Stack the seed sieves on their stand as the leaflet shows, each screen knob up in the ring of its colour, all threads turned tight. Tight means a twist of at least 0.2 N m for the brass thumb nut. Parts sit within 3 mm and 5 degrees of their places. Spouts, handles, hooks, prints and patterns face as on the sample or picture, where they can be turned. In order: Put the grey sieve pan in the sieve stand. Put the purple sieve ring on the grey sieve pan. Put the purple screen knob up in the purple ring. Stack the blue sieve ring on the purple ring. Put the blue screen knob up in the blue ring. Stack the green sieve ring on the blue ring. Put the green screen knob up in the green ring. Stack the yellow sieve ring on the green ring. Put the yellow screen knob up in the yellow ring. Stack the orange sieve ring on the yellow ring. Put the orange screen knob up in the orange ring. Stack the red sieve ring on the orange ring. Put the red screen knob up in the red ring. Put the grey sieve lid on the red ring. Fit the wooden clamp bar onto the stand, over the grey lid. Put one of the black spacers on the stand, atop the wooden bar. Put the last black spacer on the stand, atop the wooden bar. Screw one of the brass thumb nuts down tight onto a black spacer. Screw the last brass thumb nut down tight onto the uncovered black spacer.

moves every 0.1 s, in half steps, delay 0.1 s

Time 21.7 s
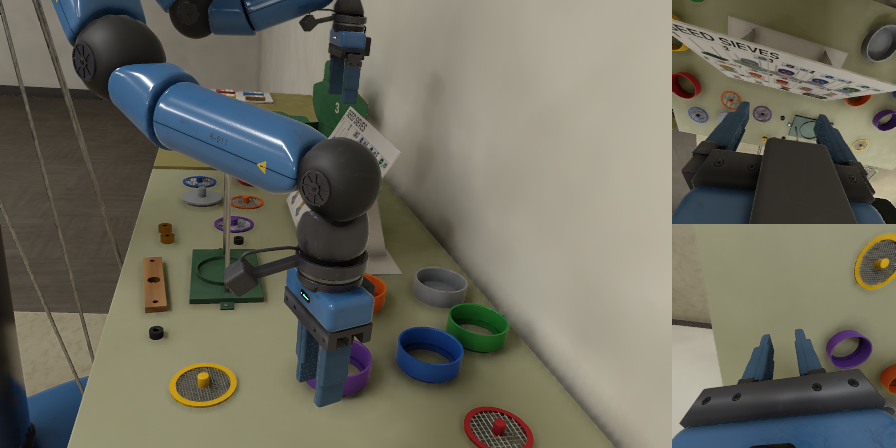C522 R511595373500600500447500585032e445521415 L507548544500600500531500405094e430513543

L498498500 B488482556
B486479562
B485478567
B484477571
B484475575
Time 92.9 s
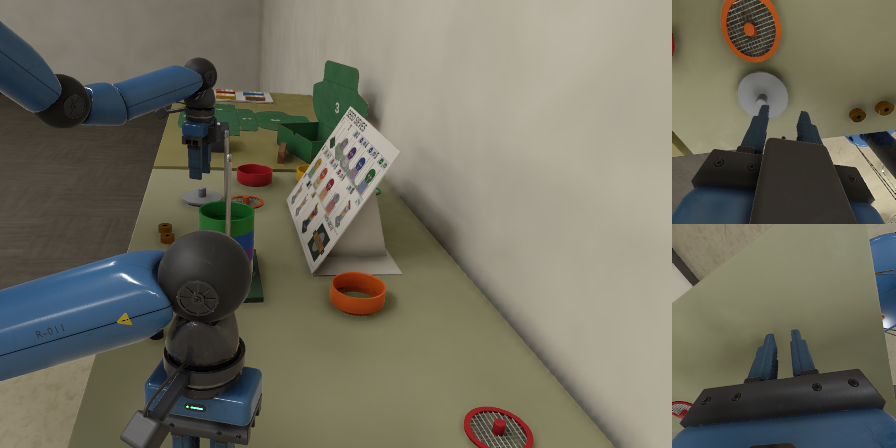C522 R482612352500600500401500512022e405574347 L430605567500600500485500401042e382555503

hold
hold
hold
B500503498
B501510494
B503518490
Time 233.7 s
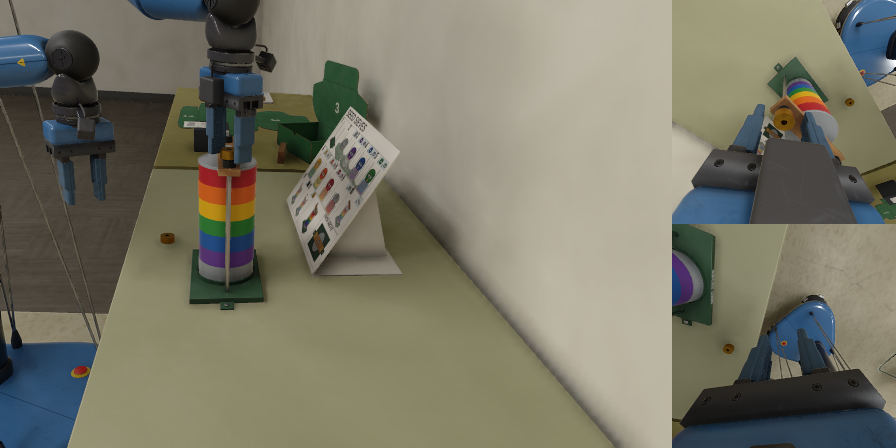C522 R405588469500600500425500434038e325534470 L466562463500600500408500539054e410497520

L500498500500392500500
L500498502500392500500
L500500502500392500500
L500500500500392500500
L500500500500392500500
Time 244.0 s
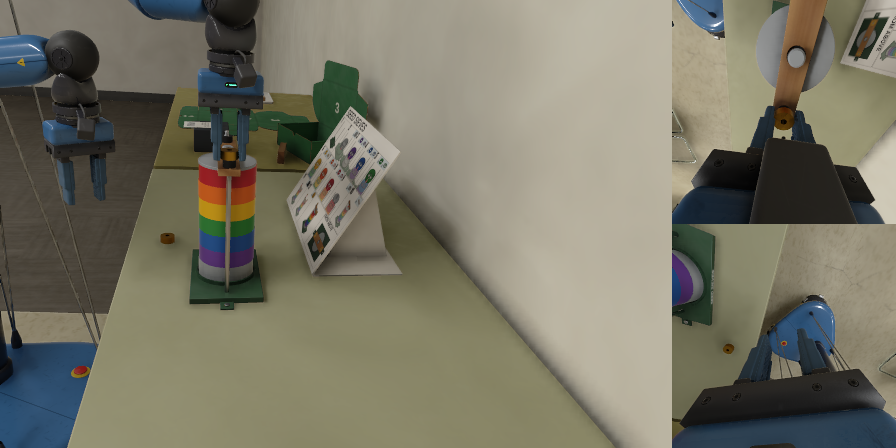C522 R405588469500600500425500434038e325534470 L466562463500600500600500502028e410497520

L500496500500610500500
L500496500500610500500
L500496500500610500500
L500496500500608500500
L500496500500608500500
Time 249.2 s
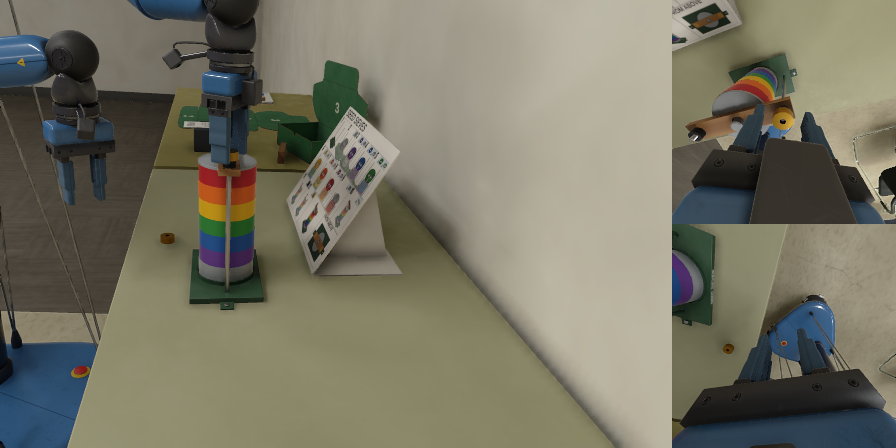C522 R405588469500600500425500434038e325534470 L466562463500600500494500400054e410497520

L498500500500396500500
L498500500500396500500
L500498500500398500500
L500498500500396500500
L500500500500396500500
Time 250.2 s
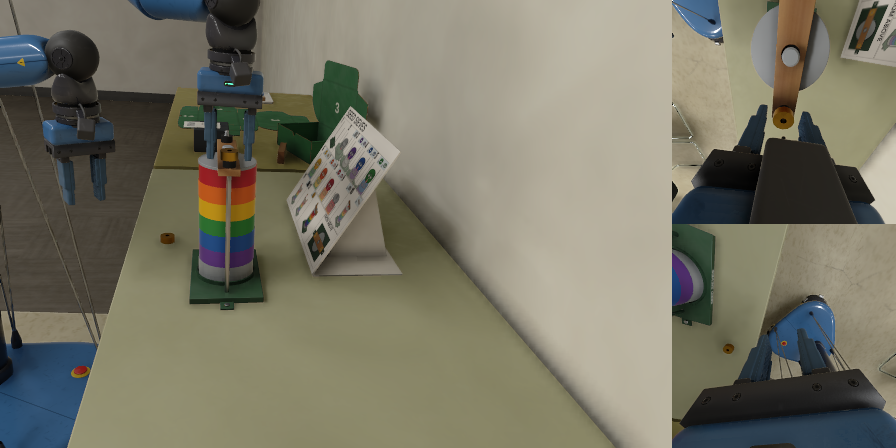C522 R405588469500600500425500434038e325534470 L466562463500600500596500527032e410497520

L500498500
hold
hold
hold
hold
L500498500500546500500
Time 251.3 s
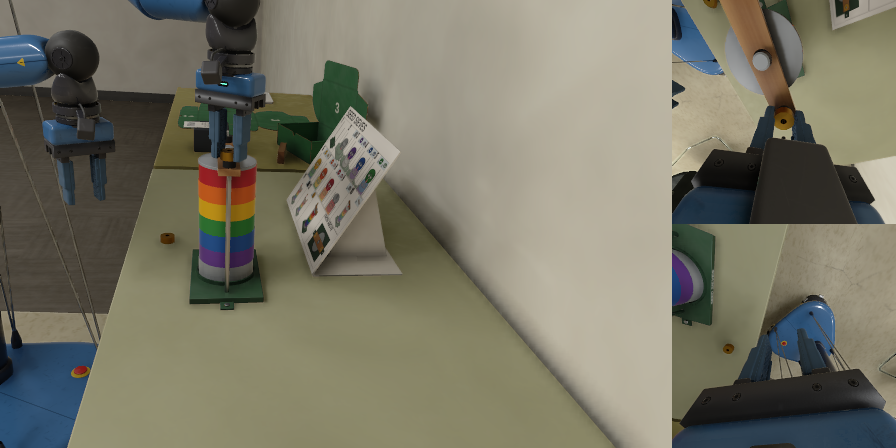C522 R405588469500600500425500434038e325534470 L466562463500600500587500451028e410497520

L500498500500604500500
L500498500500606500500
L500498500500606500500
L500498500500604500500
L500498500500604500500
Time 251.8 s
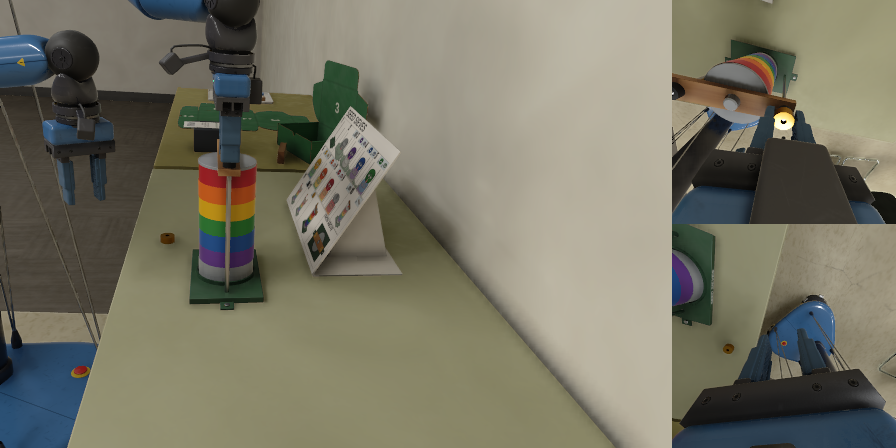C522 R405588469500600500425500434038e325534470 L466562463500600500506500400028e410497520

L500498500500604500500
L500498500500604500500
L500498500500604500500
L500498500500606500500
L500498500500606500500
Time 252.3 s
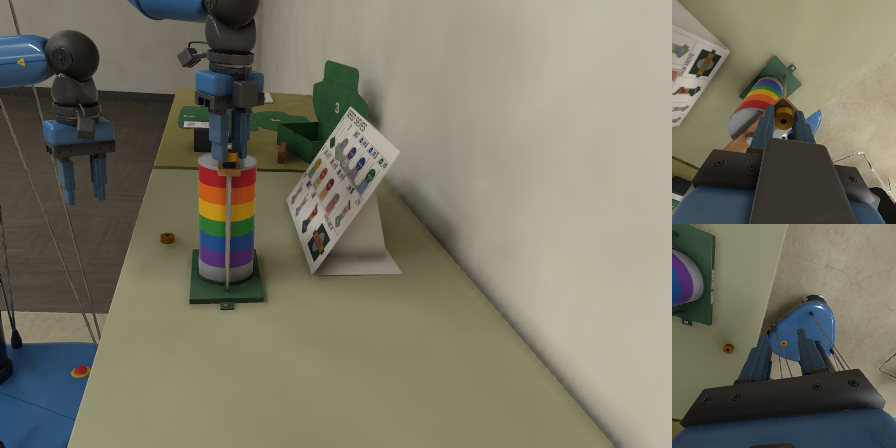C522 R405588469500600500425500434038e325534470 L466562463500600500419500441028e410497520

L500498498500604500500
L500498498500604500500
L500496500500604500500
L500496500500604500500
L500496500500604500500
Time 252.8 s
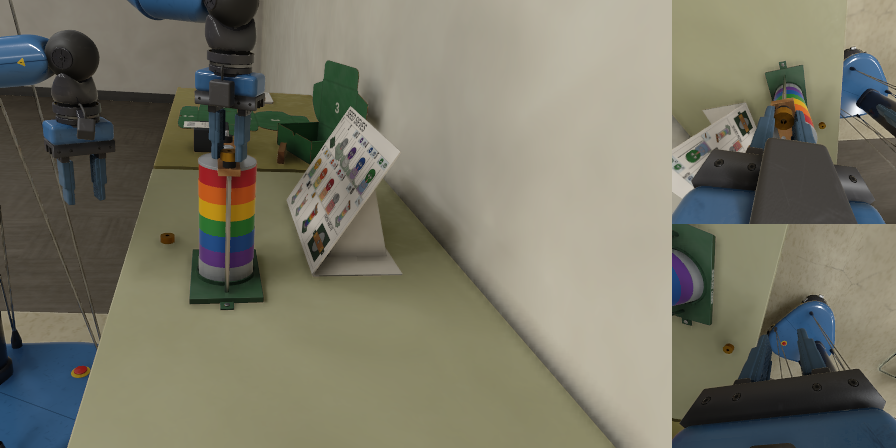C522 R405588469500600500425500434038e325534470 L466562463500600500407500536028e409497520

L500496500500604500500
L500496500500604500500
L500496500500606500500
L500496500500606500500
L500496500500604500500
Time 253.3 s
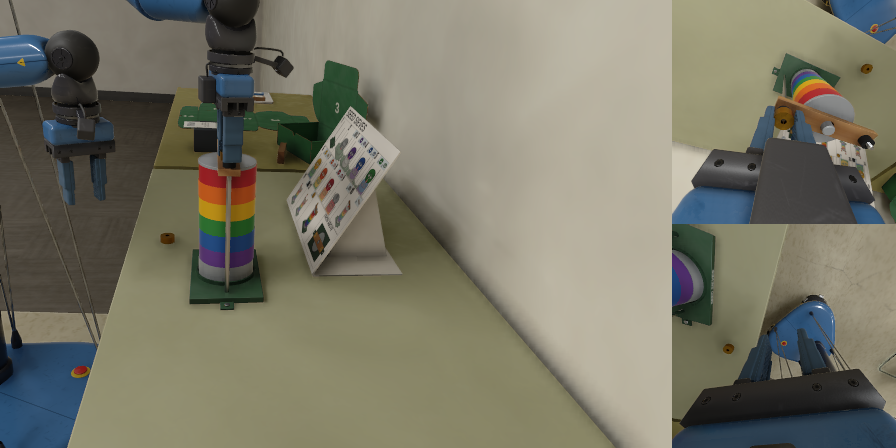C522 R405588469500600500425500434038e325534470 L466562463500600500480500598028e410497520

L500496500500604500500
L500496500500596500500
L500496500500560500500
hold
hold
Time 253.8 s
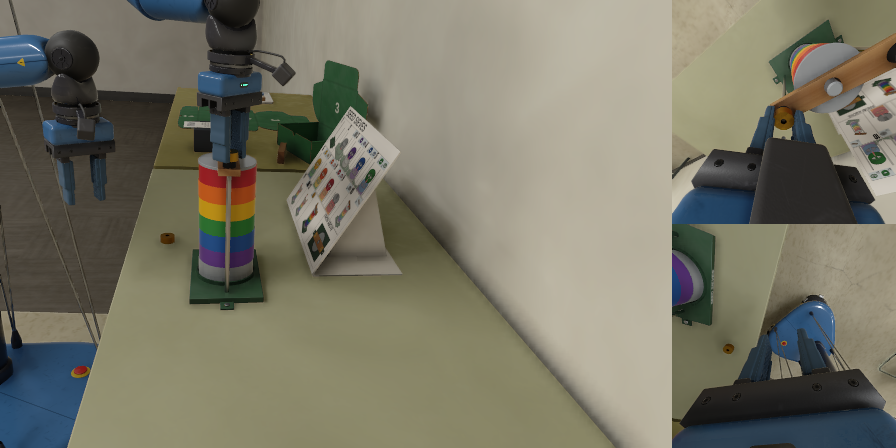C522 R405588469500600500425500434038e325534470 L466562463500600500553500585028e410497520

L500496500500500500500
L500496500500500500518
hold
R501500502500500500516 L500494500
R508508518 L500484500
R517516537 L498476501
R528524559 L498474501
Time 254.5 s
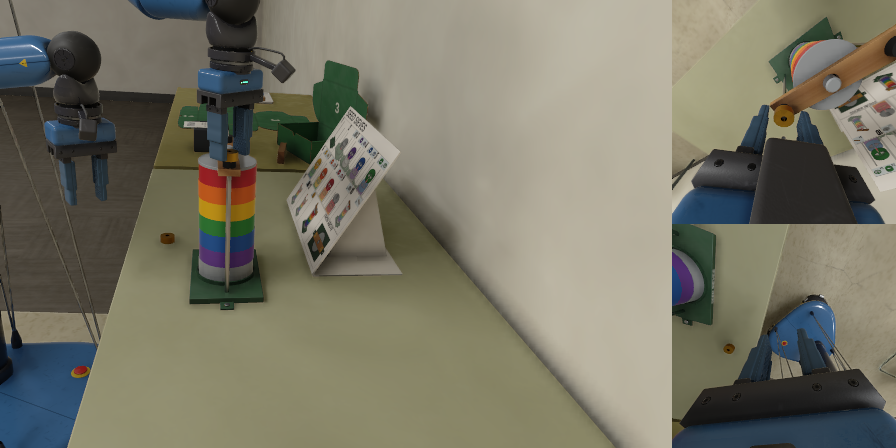C522 R406589472500600500425500434038e327534470 L466559463500600499553500585046e410497520

R535532575 L501470504
R539536582 L509464523502490500500
R540538585 L515462547502478500500
R540538585 L523478572500472500500
R539538584502498499500 L529496588500470500500
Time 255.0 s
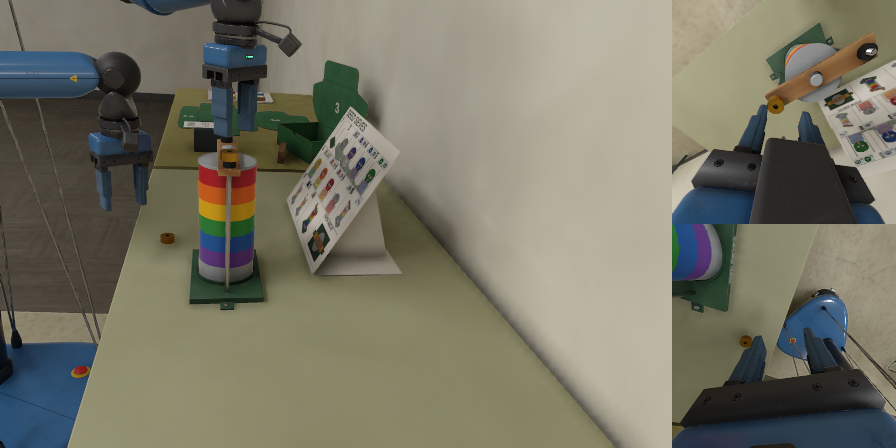C522 R416599493500600499425499434054e341533475 L469550470500600500544500590046e410502525

R537544582 L532506595500472500500
R536548577 L534508595500472500500
R528544559 L532510593502472500500
R519538540 L532512593502472500500
R509526521 L532512593500472500500
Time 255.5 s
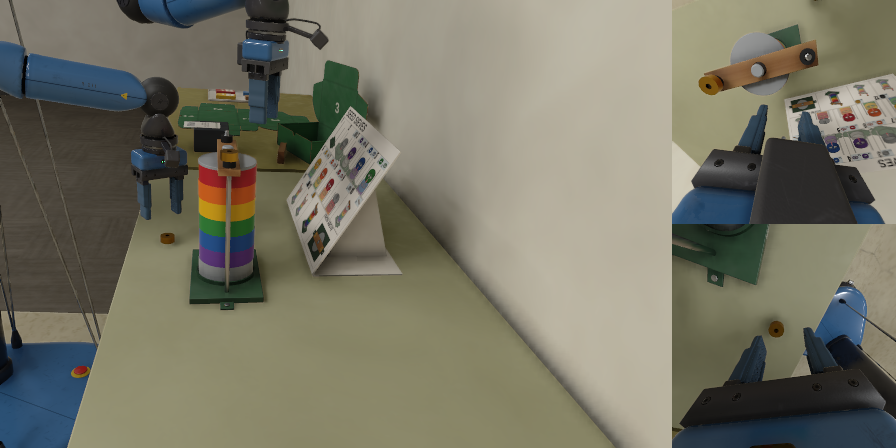C522 R425611513500600500426500433054e356527484 L478552496500600500518500598046e411509539

R504512507 L530512592500472500500
R500504500 L530510592500472500500
L532510593500474500500
R500500500 L534508593500472500500
L532508593502472500500
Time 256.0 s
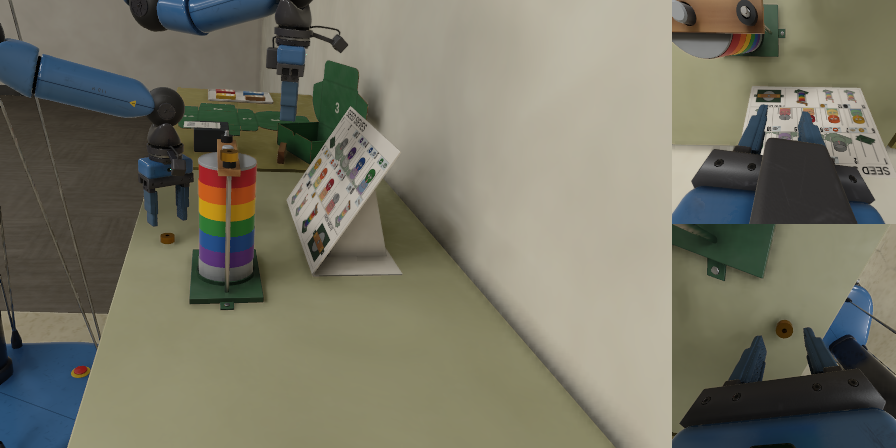C522 R426614514500600501426501433054e357526484 L486555522500600499491501600046e414512552

L529508588502474500500
L526506577500476500500
L520504559500482498500
L514502543502488499500
L507500522
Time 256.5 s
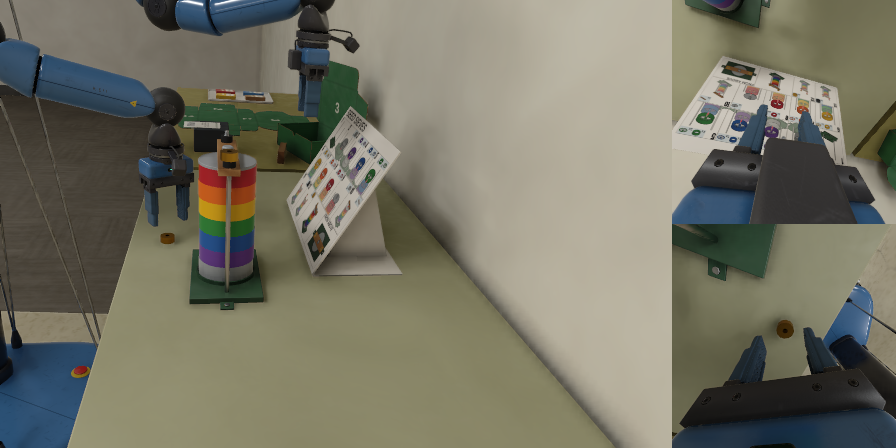C522 R426614515500600501426501433054e357526484 L493558543500600500470500595046e416512560

L503500505500498500500
L500500498
hold
R500502500
R498520500498498500500
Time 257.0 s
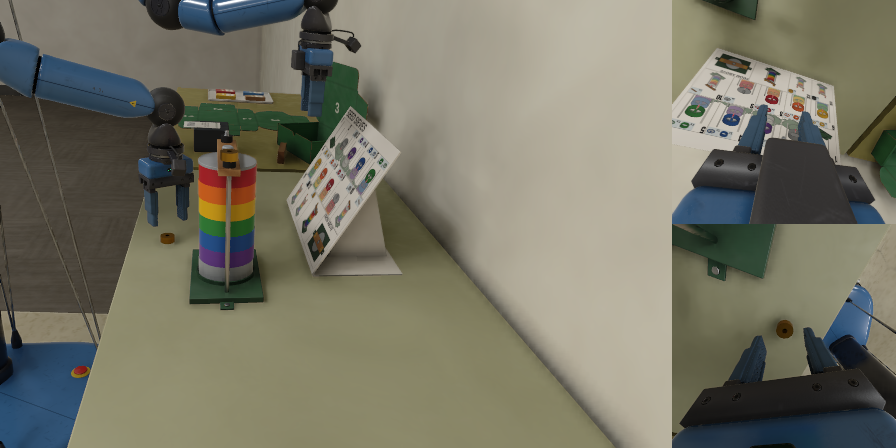C522 R426614514500600501426501433054e358526484 L494558545500600500468500595046e417512560

R498538500
R500540500
R500534500500500500460
R500524500500500500460
R500514500500500500460
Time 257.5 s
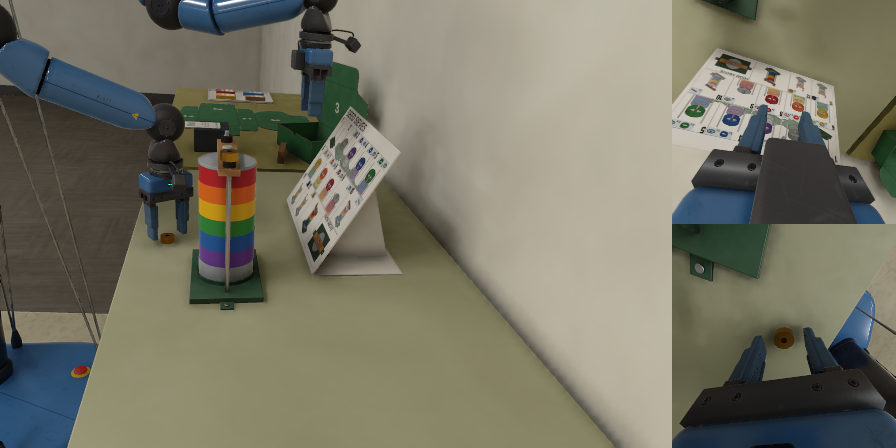C522 R426623514500600500426500432054e363523487 L494558545500600500468500595046e417512560

hold
R500500500500500500460
hold
hold
hold
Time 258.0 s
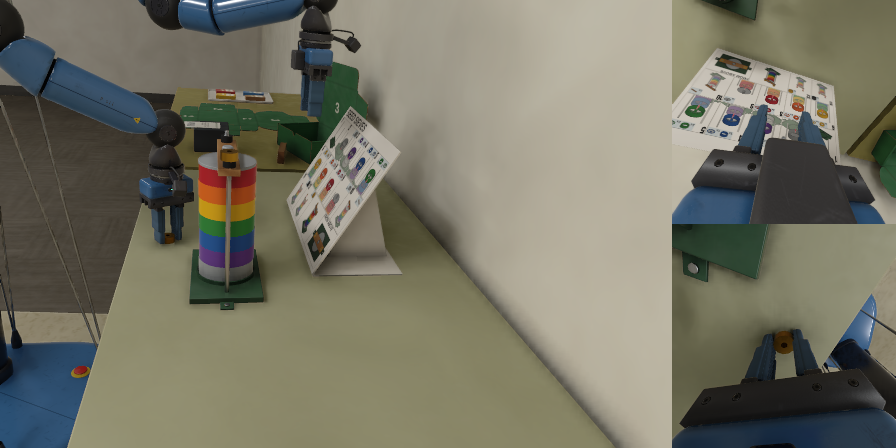C522 R426624514500600500426500432027e364523488 L494558545500600500468500595046e417512560

hold
R498482500
R498460500
R501440496502494500500
R502426492502488500500
R505414487500482500500
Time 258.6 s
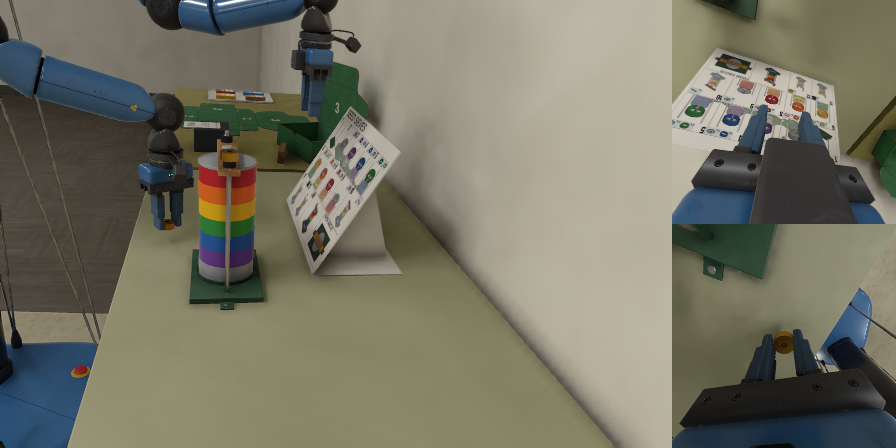C522 R426612513500600501429501429027e357527484 L494558545500600500468500595046e417512560

R511410482500478500500
R519408480500474502500
R528408478500472502500
R538410481500472500500
R544416482498470500500
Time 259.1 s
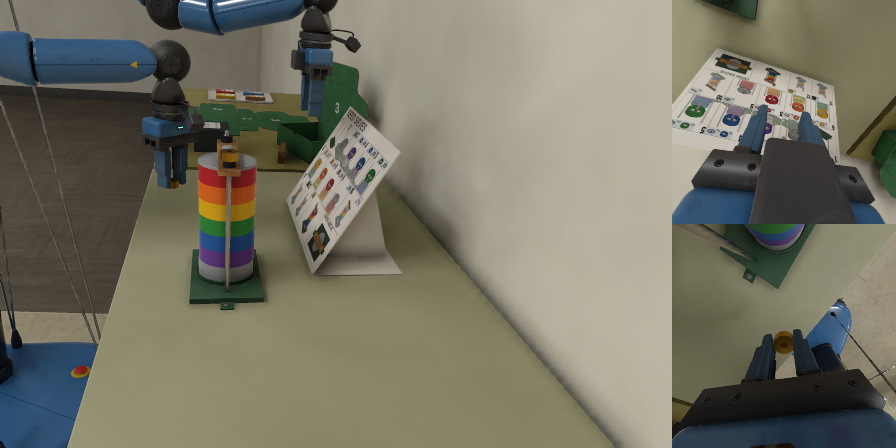C522 R432587508500600501448501414027e357527481 L494558545500600500468500595046e417512560

R548418481498468500500
R552418482500468500500
R554422483500470502500
R558426484500468500500
R562432483500468500500
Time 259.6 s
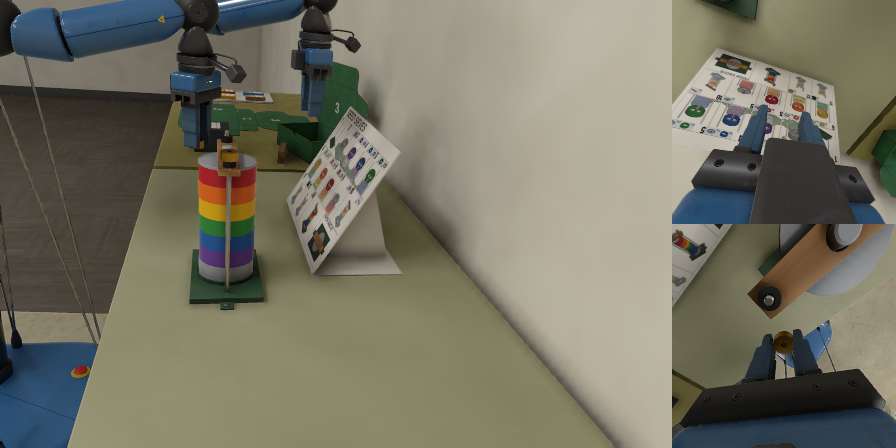C522 R447565503500600500477500403027e371520483 L494558545500600500468500595046e417512560

R560440482500468500500
R547462485500474500500
R531484491500480498500
R516498496500488498500
R504502499500494500500
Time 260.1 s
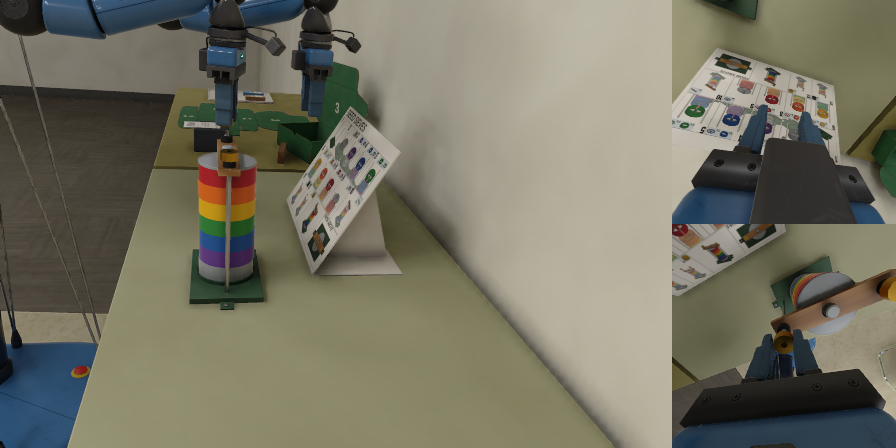C522 R458557500500600500499500400027e381512483 L494558545500600500468500595046e417512560

hold
hold
hold
R500506500
R500512500
R500516500
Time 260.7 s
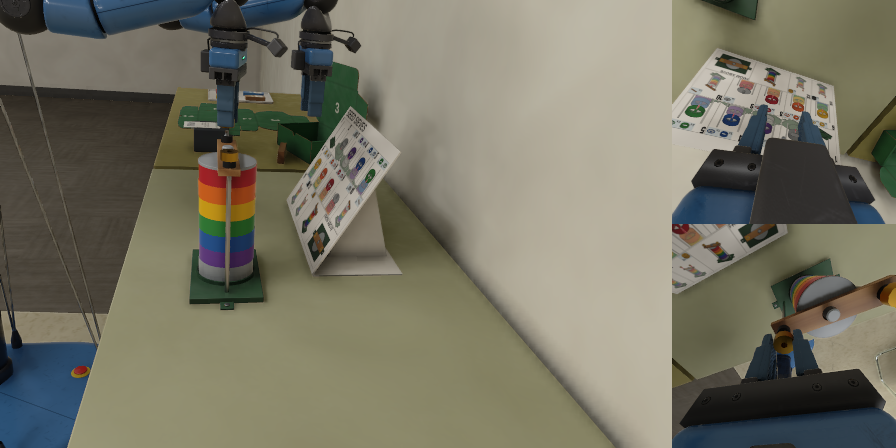C522 R458558500500600500500500400027e382512483 L494558545500600500468500595046e417512560

R500514500
R500510500
R500508500
R500510500498500500500
hold
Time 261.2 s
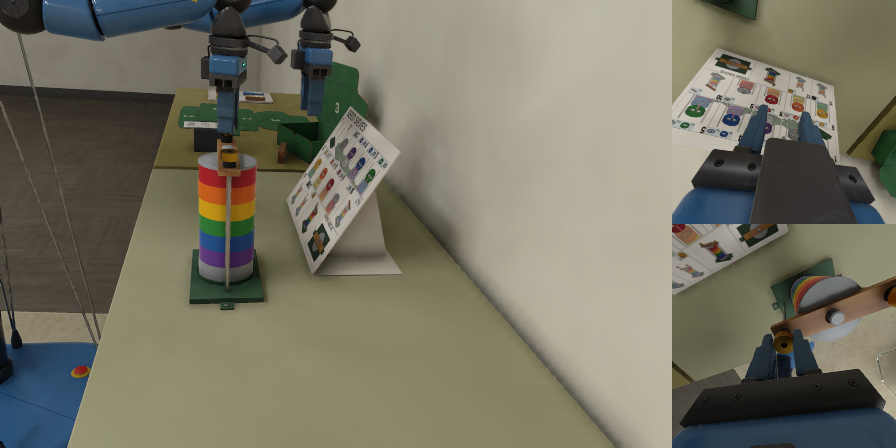C522 R459560500500600500500500400027e382512483 L494557545500600500468500595046e417512560

hold
hold
R499510498498546500500
R499510498498592500500
R500510500498608500500
R500508500498610500500
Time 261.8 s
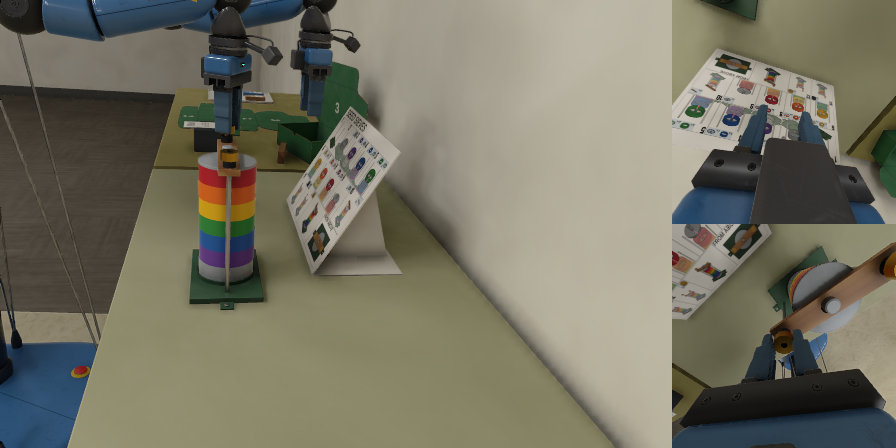C522 R459560500500600500448500414027e381512483 L494558545500600500468500595046e417512560

R500508500500612500500
R500508500500612500500
R500508500500612500500
R501508502500610500500
R501508502500610500500
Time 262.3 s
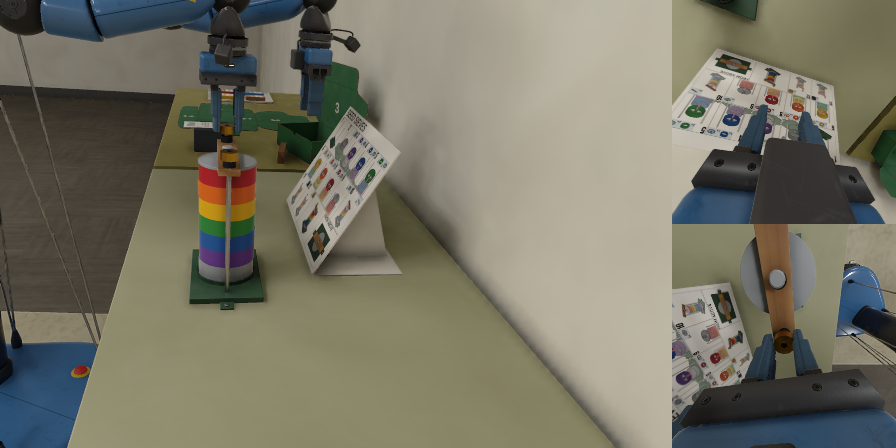C522 R458560500500600500400500492027e381513483 L494557545500600500468500595046e417512560

R501508502500610500500
R504508501500610500500
R504508501500612500500
R504508501500612500500
R504508501500610500500
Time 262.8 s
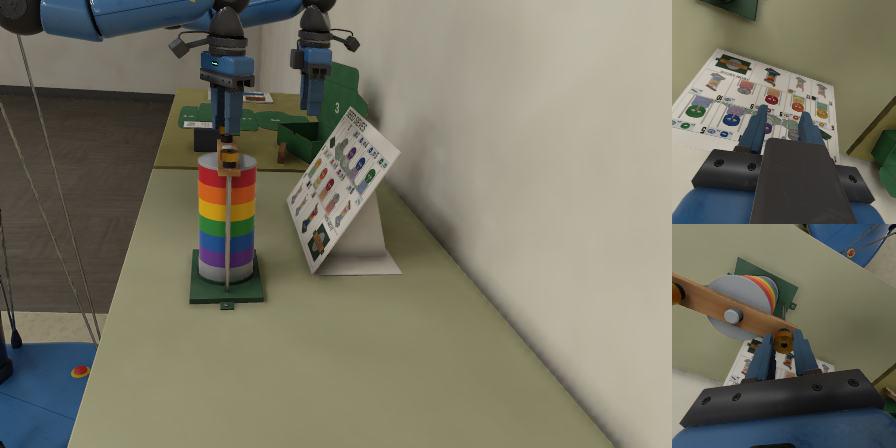C522 R458560500500600500443500582027e381513483 L494557545500600500468500595046e417512560

R504508501500610500500
R506508500500612500500
R506508500500610500500
R506508500500610500500
R505508497500612498500
